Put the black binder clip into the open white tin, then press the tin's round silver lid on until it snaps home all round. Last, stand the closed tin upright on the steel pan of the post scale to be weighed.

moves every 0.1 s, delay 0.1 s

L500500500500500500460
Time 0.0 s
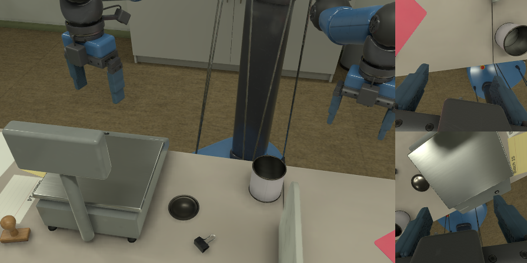C540 R446610409500600500413500550094e471567483 L584624398500600500413500550094e584591474

R499499500 L495500499499501500460
R497499500 L488501498499501501460
R493498500 L475504497498502502500
R488497499 L462506495496504502460
R483496498 L452508493495506503460
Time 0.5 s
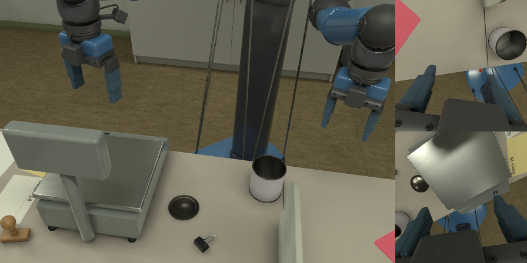C540 R444609408500600500413500550094e470566483 L576626397498600497415500552067e583591474

R479496498 L448509491495506504500
R475495497 L447510489495506504500
R474495497 L448512489495506504500
R473494496 L449515487495506504500
R473494497 L450517485495507505500
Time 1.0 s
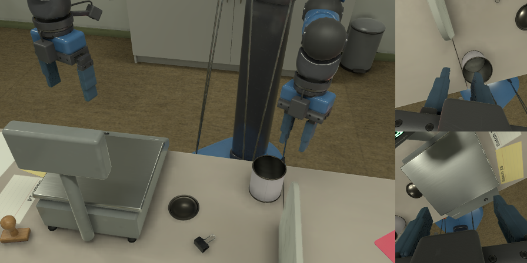C540 R431607407500600500413500549094e463560480 L547632391492599489421500561034e578591472

R472494497 L452520482495507505500
R473494497 L455523479495507505500
R473494497 L457525477495507505500
R475494497 L459527476495507505500
R479495497 L462528476496506505500
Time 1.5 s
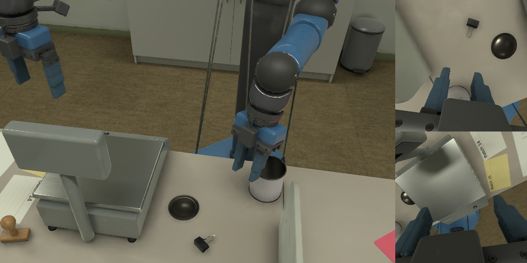C540 R416604405500600500413500550094e455550476 L522644380482597482430500571034e570587463

R484496498 L465527476496506505500
R488497499 L472521480496505504500
R493498499 L482514487497503502500
R497498500 L491507493499502502500
L497502497499501501500
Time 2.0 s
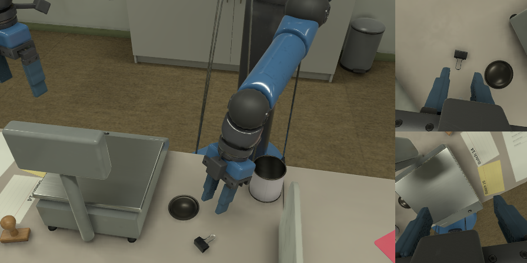C540 R409603404500600500413500549094e449542473 L507656370474594479436500577034e561580450

hold
hold
R500500500
R500503500 L501502500
R500509500e500509500 L501509500e500509500
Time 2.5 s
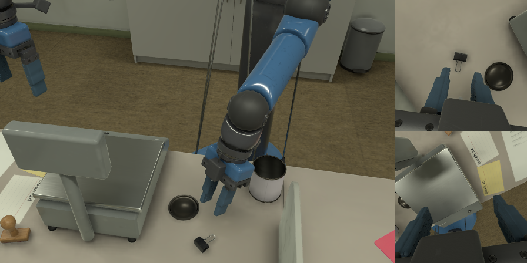C540 R409603404500600500413500549094e449541473 L506656370474594478437500577034e560579449

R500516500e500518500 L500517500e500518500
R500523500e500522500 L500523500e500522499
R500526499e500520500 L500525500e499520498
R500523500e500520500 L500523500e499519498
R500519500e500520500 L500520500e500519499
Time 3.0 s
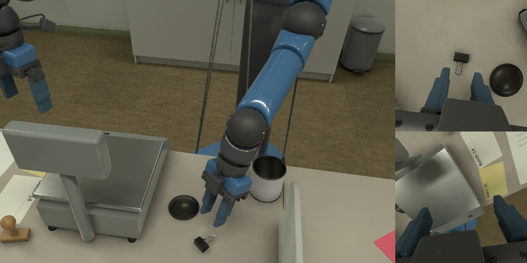C540 R409614404500600500413500550094e449550473 L507668370474594478437500577034e560587449

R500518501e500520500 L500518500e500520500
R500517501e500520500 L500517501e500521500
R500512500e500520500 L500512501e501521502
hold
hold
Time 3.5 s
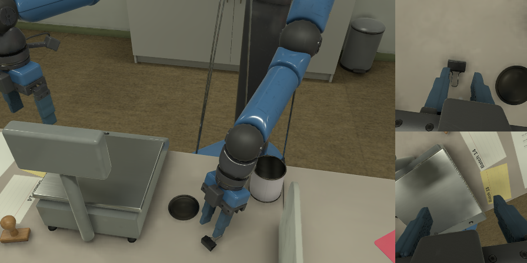C540 R409623404500600500413500550094e449561473 L506677370474594478437500577034e560598449

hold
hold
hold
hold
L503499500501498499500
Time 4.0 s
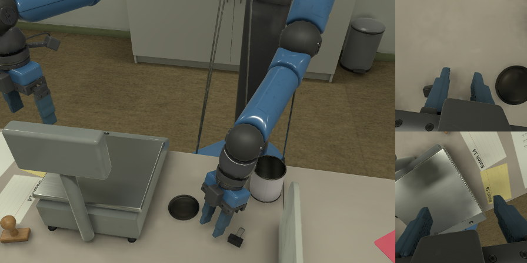C540 R409622404500600500413500550094e449561473 L506676370474594478437500577034e560599449

L507498501502496498500
L514497503504493496500
L520498505506490494500
L523499506507488493500
L524501506507487493500
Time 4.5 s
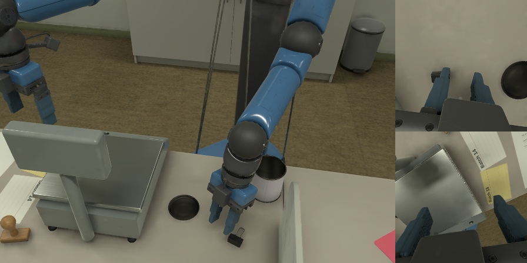C540 R409622404500600500413500550094e449561473 L513675371483597482427500569034e561599449

L523502506507487494500
L521504505507489495500
L516504504505492496500
L510503503503495498500
L504501502502497499500
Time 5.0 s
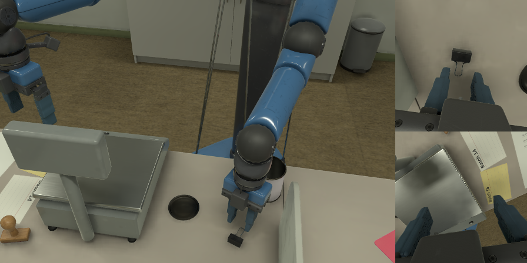C540 R409622404500600500413500550094e449561473 L524677374495599491415500553034e562599448

hold
hold
L500500500
hold
L500503500
L500507500
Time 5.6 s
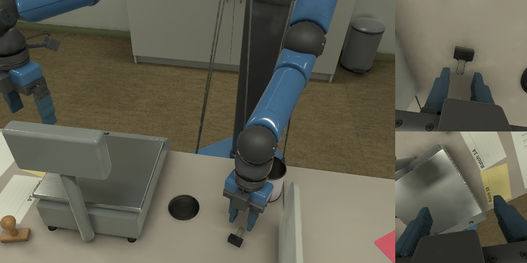C540 R409622404500600500413500550094e449561473 L525678374496600493414500551034e562599448

L500513500
L500517500
L501517501
L501513501
L500508500
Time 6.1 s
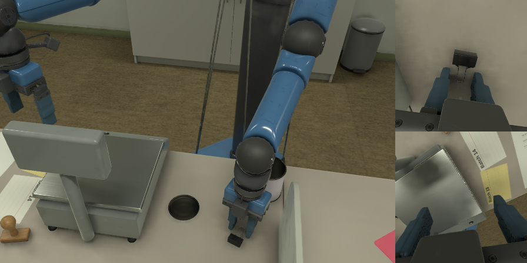C540 R409622404500600500413500550094e449561473 L525685374496600493414500551034e561597445

L500504500
L500502500
hold
hold
L500500500500500500466
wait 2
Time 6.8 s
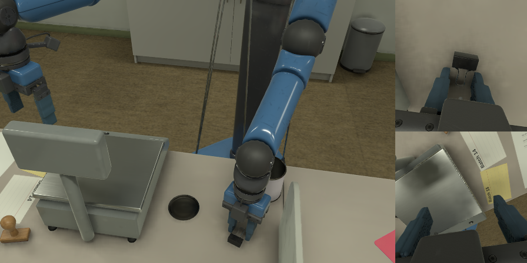C540 R409622404500600500413500550094e449561473 L525687374496600493414500551034e560596444

hold
hold
hold
hold
hold
L500495501
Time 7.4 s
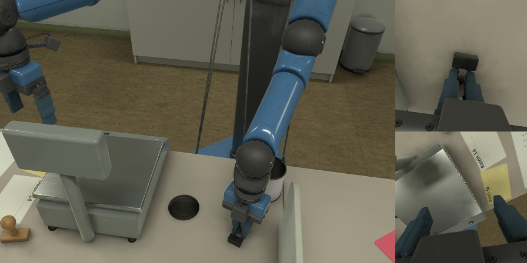C540 R409622404500600500413500550094e449561473 L525687374496600492414500551013e560596444

L500487502
L502477507501500499500
L504468514502500499500
L507463521503500498500
L511462526503499498500
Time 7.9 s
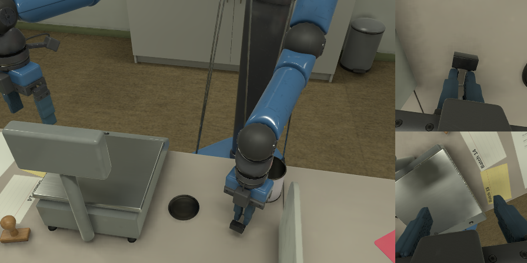C540 R409622404500600500413500550094e449561473 L526676378497600494414500551013e563600450

L514464530504499498500
L518468533505500497500
L522475535505500497500
L526483537505499497500
L527493537505499497500
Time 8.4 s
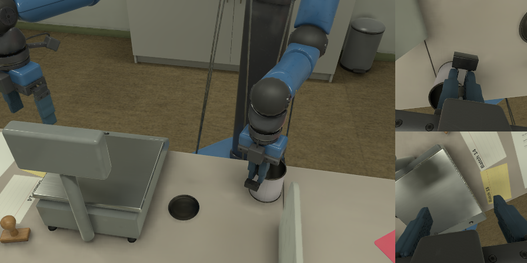C540 R409622404500600500413500550094e449561473 L535659396501600501414500550013e570608464

L525500534505500497500
L519502525504500498500
L512502515
L505502507
L501501502
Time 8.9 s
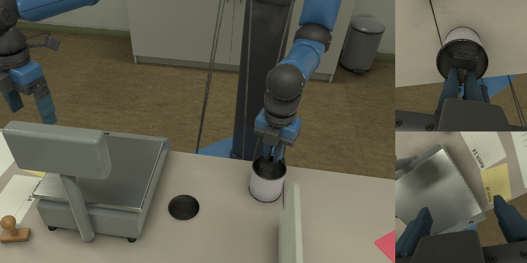C540 R409622404500600500413500550094e449561473 L546658409504600507413500550013e577611476

hold
hold
L500504500
L500509500
L500517500
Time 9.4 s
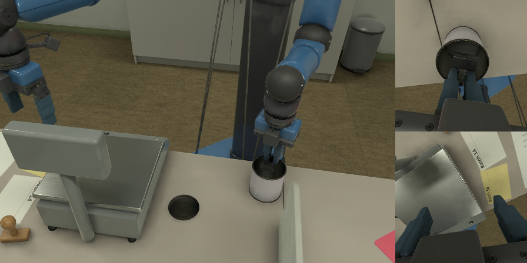C540 R409622404500600500413500550094e449561473 L546660409504600507413500550013e577611477

L500525500
L500530501
L500530500500500500500
L500528500
L501525500
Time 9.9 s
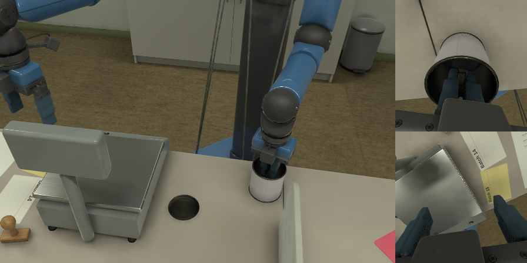C540 R409622404500600500413500550094e449561473 L545674409504600508413500550013e578611477

L501519500
L500512500
L500507500
L500504500500500500510
L500502500500500500506
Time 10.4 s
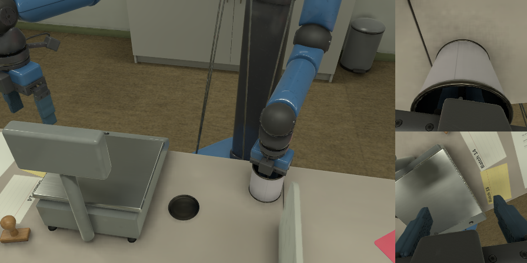C540 R409622404500600500413500550094e449561473 L546683409504600508413500550013e577611476

hold
hold
hold
hold
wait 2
L500492500
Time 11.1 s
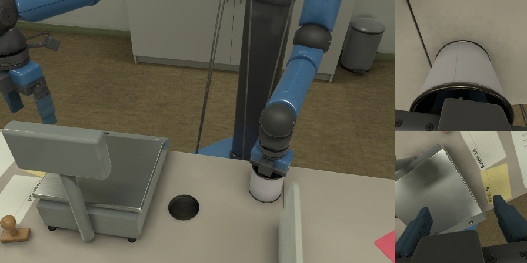C540 R409622404500600500413500550094e449561473 L546683409504600508413500550019e577611476

L500482500
L500468501
L500458501
L499457500
L496463498499501500540
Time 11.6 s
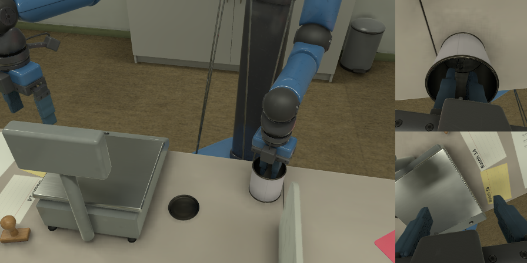C540 R409622404500600500413500550094e449561473 L546670409504600507413500550019e578611477

L482472493497504502540
L467482487494507504540
L456494483492509505540
L450504483491509506540
L448513484491509507540
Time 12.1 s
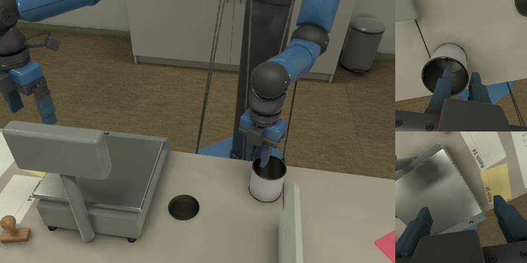C540 R409622404500600500413500550094e449561473 L533658404500600499418500558035e574610473

L449520486491509508540
L451524488492509509530
L452526489492509509500
L455527489492508508500
L459526491493507508500
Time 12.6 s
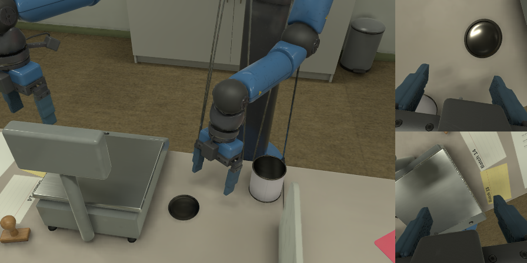C540 R409622404500600500413500550094e449561473 L505668397484598484429500571094e565608467

L469520494495505506500
L481512496496503504500
L492505498
hold
L501500500500500501500
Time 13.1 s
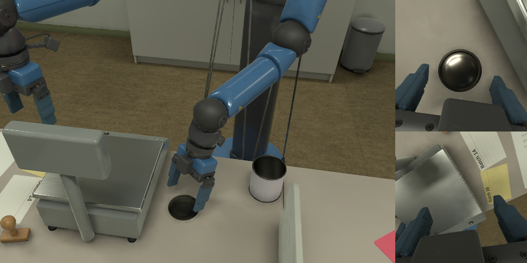C540 R409623404500600500413500550094e449561473 L491677393475594478435501576094e559605463

hold
hold
L499503500
L498507499
L496512497
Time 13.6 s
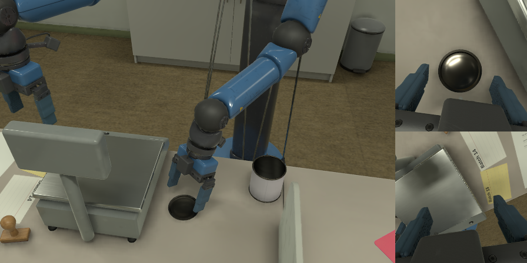C540 R409622404500600500413500550094e449561473 L491678393474594478435500576094e559605463

L495516496
L496515497
L497512498
L498507498
L499504499
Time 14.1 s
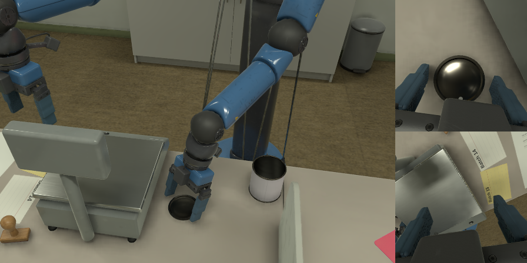C540 R409622404500600500413500550094e449561473 L488686392474594478435500576094e555602459

hold
hold
hold
L500501500500500500479
R500500500
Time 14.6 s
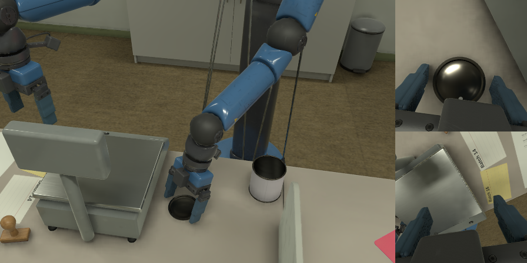C540 R409622404500600500413500550094e449561473 L488686391474594478435500576094e554601459

hold
hold
hold
hold
L500501500
hold
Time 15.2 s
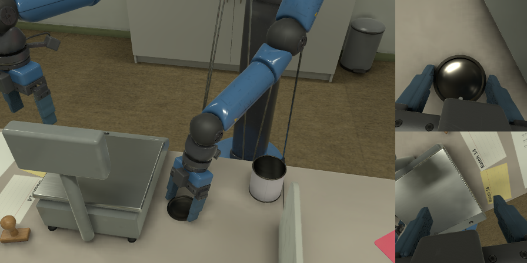C540 R409622404500600500413500550094e449561473 L488686391474594478435500576079e554601459

L500501500500500500490
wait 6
L501495500
L502488501
L509476502
L518468505
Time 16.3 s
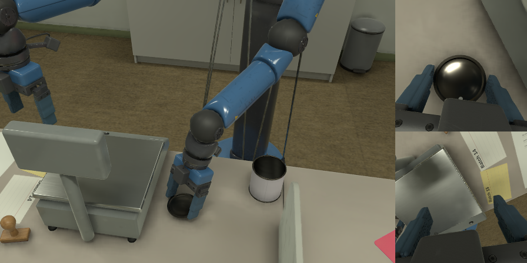C540 R409623404500600500413500550094e449561473 L489683391474594478435500576079e555602460

L527464507
L534465509
L538467510
L540471510501500499500
L542475511
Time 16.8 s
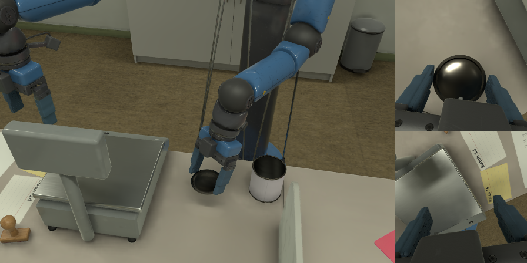C540 R409622404500600500413500550094e449561473 L506664396474594478435500576079e569609471

L544480512
L547487513
L548493513
L546499512500500500500
L542504511
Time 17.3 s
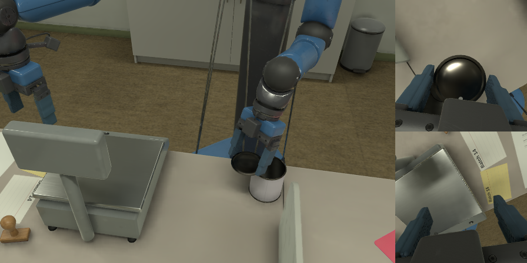C540 R409622404500600500413500550094e449561473 L531656403474594478435500576079e581612484

L531505508
L518504505
L508502502
hold
hold
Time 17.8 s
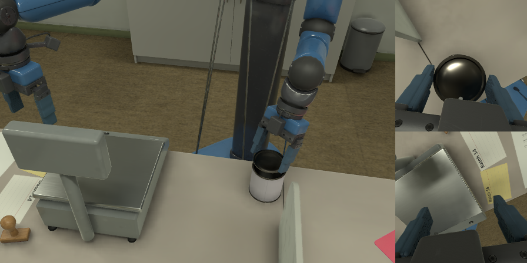C540 R409622404500600500413500550094e449561473 L542658406474594478435500576079e585613493

hold
L501502501
L502505502
L502508502499500501500
L501510501
L501509501
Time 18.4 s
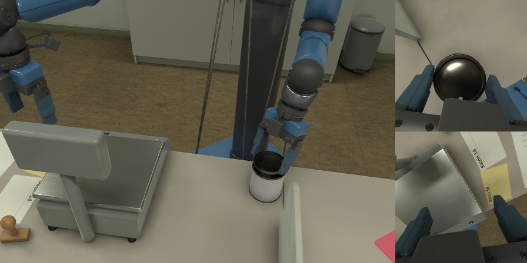C540 R409622404500600500413500549094e449561473 L543660406474594478435500576079e585612494

L501506501500500500510
L500503500
hold
hold
hold
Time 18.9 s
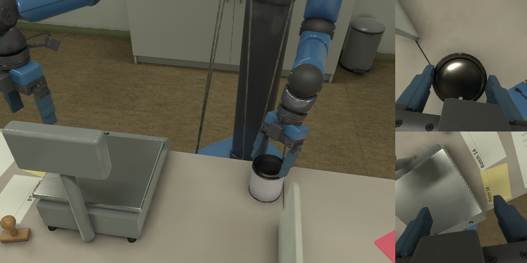C540 R409622404500600500413500550094e449561473 L543663406473594477435500576079e586612495

hold
hold
hold
hold
L499496499
L497493497
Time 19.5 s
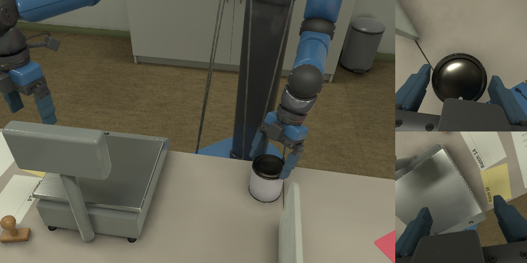C540 R409622404500600500413500550094e449561473 L543663406473594478435500576089e586612495

L497494497
L498496498
hold
L499499500
L500499500500500500469
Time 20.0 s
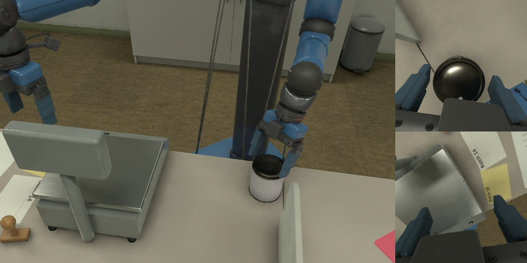C540 R409622404500600500413500550094e449561473 L542661405473594477435500576089e585613493

hold
hold
hold
hold
L500500501
hold
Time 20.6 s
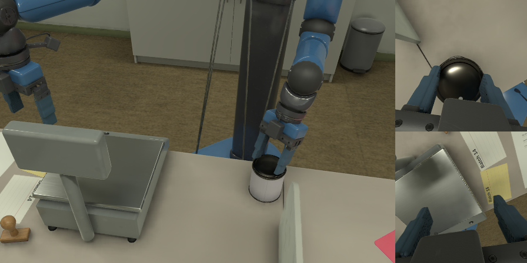C540 R409622404500600500413500550094e449561473 L542661405473594477435500576058e585613493

hold
L500500500
L500503500
L500505500
L500507500
L500508500
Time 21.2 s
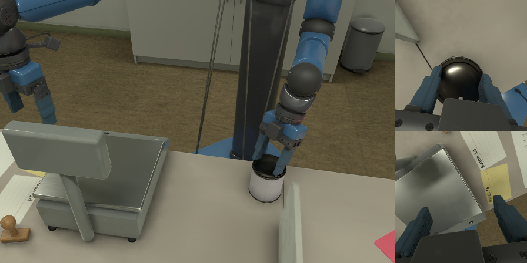C540 R409622404500600500413500550094e449561473 L542662405473594478435500576058e585613493

L500511500
L500514500
L500516500
L500518500
L501520500
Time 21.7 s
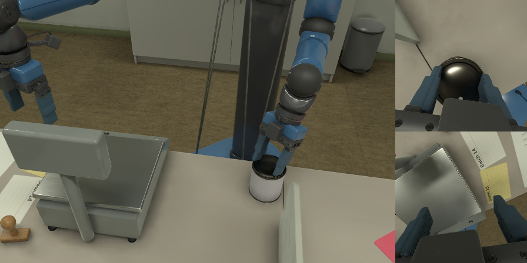C540 R409622405500600500413500550094e449561473 L542662405473593476435500576058e585612493

hold
L500520500
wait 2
L500514500
L500508500
L500502500
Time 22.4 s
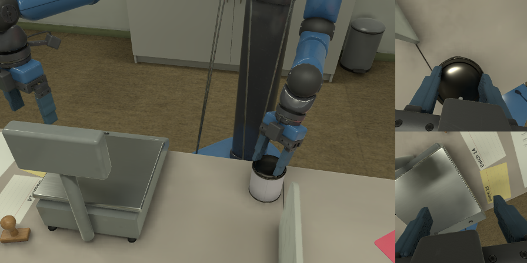C540 R409622405500600500413500550094e449561473 L542662405473593477435500576058e585613493

L501498501501500499536
L504495503
L506494506
L505496505
hold
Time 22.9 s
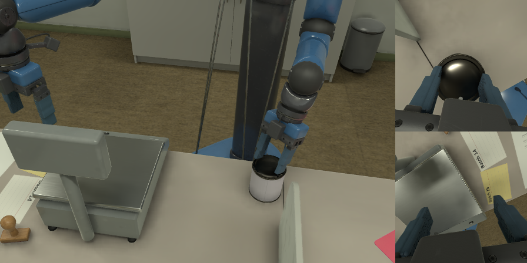C540 R409622404500600500413500549094e449561473 L543661406474594478435500576058e585613494

L500500500
hold
hold
hold
hold
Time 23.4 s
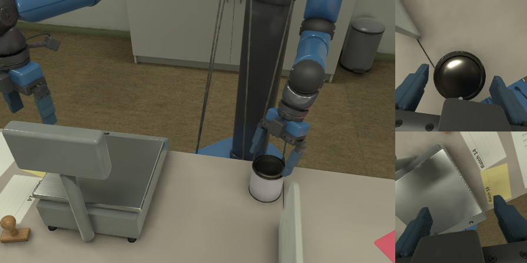C540 R409622404500600500413500550094e449561473 L544661407474594478435500576094e586612495

hold
L499502499
L498504498
L497505497
L497505498
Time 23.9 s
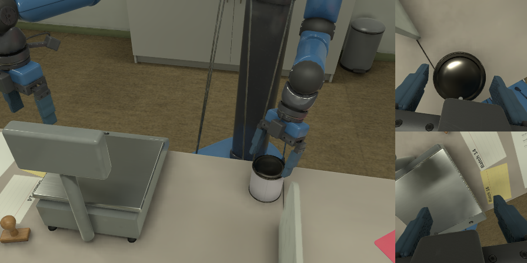C540 R409622404500600500413500550094e449561473 L543661406474594478435500576094e585612494

L498503499
hold
hold
L500499500500500500484
hold
L500500500
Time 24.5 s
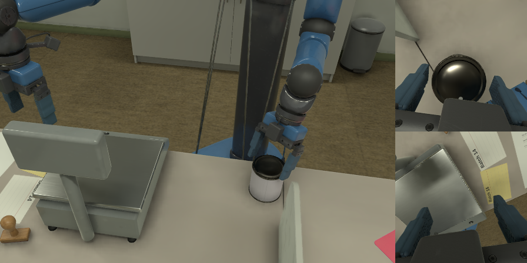C540 R409622404500600500413500550094e449561473 L542663406474594478435500576094e585613494

hold
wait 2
L500500500500500500497
L500499500
L500498500
L500496500
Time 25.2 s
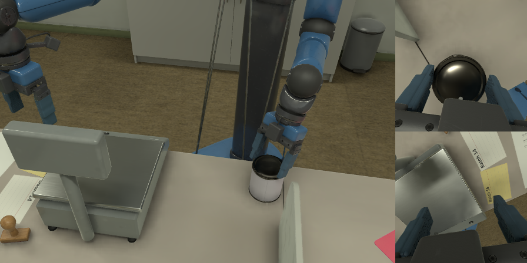C540 R409622404500600500413500550094e449561473 L542663406474594478435500576079e585613494

L500495500
hold
hold
hold
L500502500
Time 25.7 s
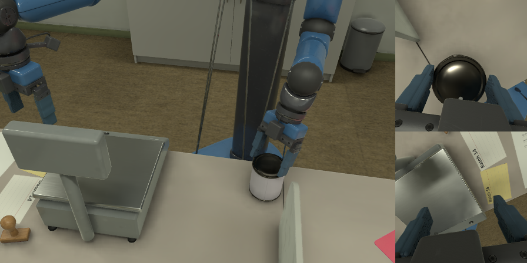C540 R409622404500600500413500550094e449561473 L542661406474594478435500576079e585613493

L500505500500500500511
hold
hold
hold
L501501501
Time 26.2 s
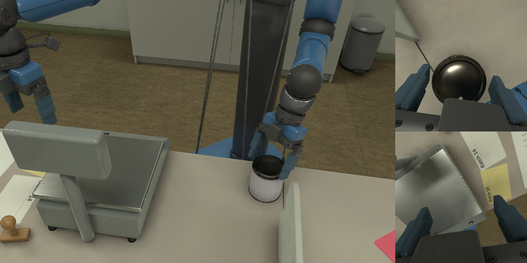C540 R409622404500600500413500550094e449561473 L542663406474594478435500576090e585613493

L502506502
L503511502
L503514503
L503513503
L502508502
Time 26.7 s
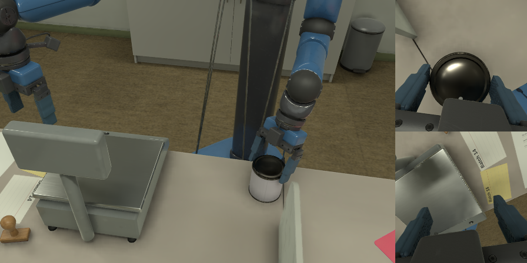C540 R409622404500600500413500550094e449561473 L543668407474594478435500576090e586612495

hold
hold
L500500501500500500486
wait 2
L501499500
hold
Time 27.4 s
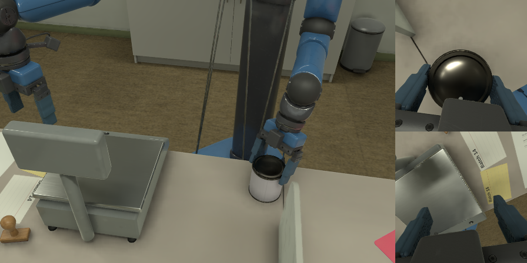C540 R409622404500600500413500550094e449561473 L544669407474594478435500576083e586612495

hold
hold
L500500500500500500491
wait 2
L499493500
L497485500
L489476500
